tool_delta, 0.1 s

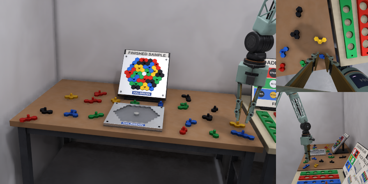R 503 523 1206, -2 100 1, 90 2 -43, 26. Base. Camera 609, 2 34 94, 100 -5 0

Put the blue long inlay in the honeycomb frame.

R496511505498500500500 B500500500
